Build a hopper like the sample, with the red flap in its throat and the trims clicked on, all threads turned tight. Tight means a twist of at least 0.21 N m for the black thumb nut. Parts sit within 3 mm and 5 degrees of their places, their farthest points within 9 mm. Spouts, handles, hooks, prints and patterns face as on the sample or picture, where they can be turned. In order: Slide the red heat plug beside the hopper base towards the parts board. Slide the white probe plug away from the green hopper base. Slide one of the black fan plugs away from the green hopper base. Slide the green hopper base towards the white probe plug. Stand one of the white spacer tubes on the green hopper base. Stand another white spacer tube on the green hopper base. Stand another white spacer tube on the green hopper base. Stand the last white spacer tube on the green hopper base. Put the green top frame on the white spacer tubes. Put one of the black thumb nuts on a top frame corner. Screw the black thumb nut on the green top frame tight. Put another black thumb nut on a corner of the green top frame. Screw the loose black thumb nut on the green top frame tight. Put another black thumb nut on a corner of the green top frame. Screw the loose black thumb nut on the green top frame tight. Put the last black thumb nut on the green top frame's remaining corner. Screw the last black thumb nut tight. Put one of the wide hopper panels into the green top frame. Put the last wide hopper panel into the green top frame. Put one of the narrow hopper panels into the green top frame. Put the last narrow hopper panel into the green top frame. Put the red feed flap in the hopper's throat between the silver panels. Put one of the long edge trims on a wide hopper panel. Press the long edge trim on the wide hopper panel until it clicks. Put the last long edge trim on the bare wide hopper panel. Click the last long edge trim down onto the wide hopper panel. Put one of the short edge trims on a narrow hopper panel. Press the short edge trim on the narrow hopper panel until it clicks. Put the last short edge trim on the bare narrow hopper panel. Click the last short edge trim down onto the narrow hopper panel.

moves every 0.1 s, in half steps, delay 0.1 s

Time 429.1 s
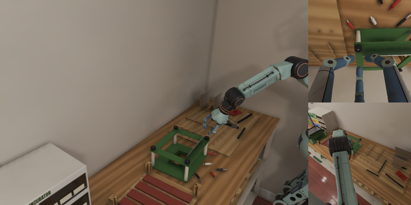C527 R582688544465591521414478455030t500478646i520511646m480511647e682597549

R515498592
R515500601500502500500
R517500606
R518498609501502498500
R519498607
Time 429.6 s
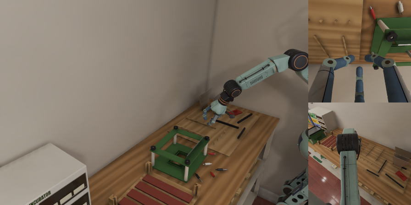C527 R587688571466592521413478455030t500478646i520511646m480511647e685592562

R518498609
R518500609
R518500609
R517498606503502499500
R518498609
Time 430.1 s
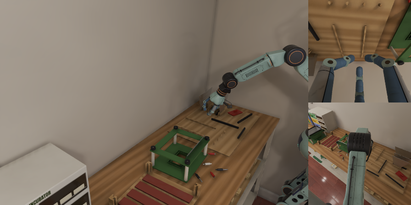C527 R591688601466592522413478456030t500478646i520511646m480511647e688590576

R518498609
R517498606500502500500
R518500609
R518500609
R518500609
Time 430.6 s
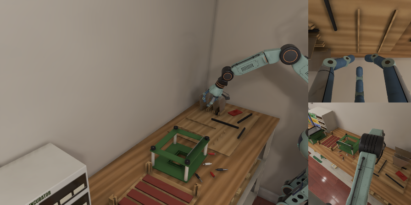C527 R596687631467592522413478457030t500478646i520511646m480511647e690593590

R519498607502502501500
R519498607
R517500606
R517500606
R516500608503502499500
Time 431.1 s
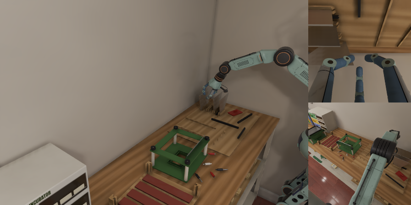C527 R601687660466592522412478457030t500478646i520511646m480511647e691601604

R518500609
R518500605
R515498596
R513500578
R509500554500502500500
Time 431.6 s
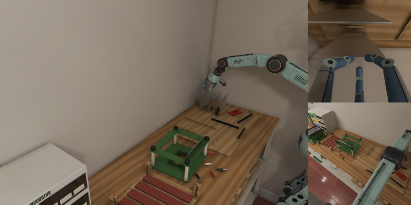C527 R605687687467592523412479457030t500478646i520511646m480511647e691617618

R504498529
hold
hold
hold
hold
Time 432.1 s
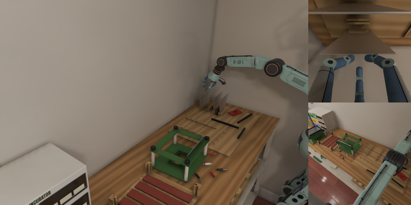C527 R605687691467592523412479458030t500478646i520511646m480511647e691622620

R503516499502500501500
R505532498
R504538500
R502536501
R502534501500498500500
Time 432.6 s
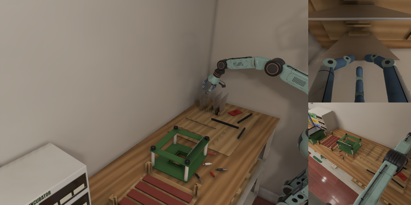C527 R606694691467591524412479458030t500478646i520511646m480511647e691622620

R500528500
R501516498
hold
R500500500
hold
Rt500504500i496498500m504498500
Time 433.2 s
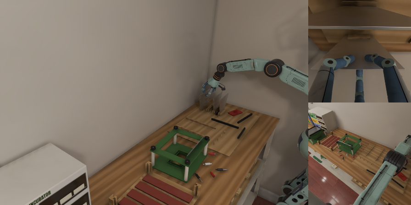C527 R606698691467591524412479457030t500478646i520511646m480511647e691623620

hold
Rt500504500i496498500m504498500
Rt500504500i496498500m504498500
Rt500504500i496498500m504498500
Rt500504500i496498500m505498500
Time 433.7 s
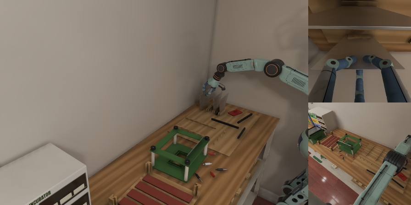C527 R606698691467591524412479457017t500484646i514508647m485508647e691623620

Rt500504500i496497500m505498500
Rt500504500i496497500m505497500
Rt500504500i496497500m505497500
Rt500504501i495498500m501499500
Rt500505500i495498500
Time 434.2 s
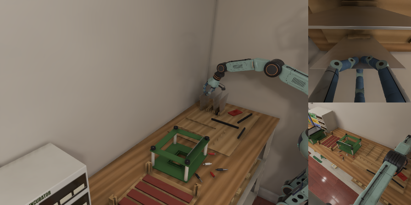C527 R606698691467591524412479457006t500490647i510505647m489506648e691623620

Rt500506500i494497500
Rt500503498i496498497m506496497
Rt500506496i491496494m512493494
Rt500509494i487493490m517490490
Rt500510494i486493491m517490490
R500498500
R500490500
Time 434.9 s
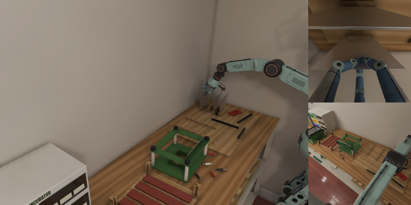C527 R606698691467591523412479457002t500493646i507502646m489506648e691623620

R499478502
R499472502
R500470500
R500470500
R500472500
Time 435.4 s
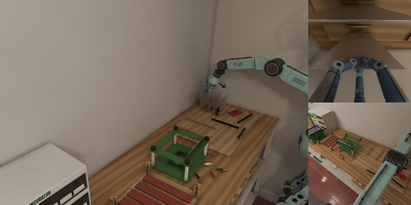C527 R606691691467591523412479457001t500493646i507502646m489506648e692620620

R500474500
R500472500
R502468496
R504458495
R508438493
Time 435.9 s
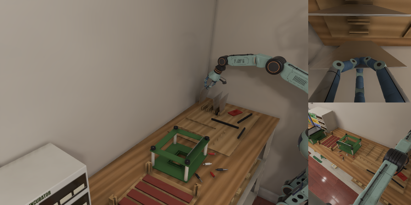C527 R607683690467591524412479457000t500493646i507502646m491505647e693617619

R512418490
R512408488
R512410488
R511428492
R507448495
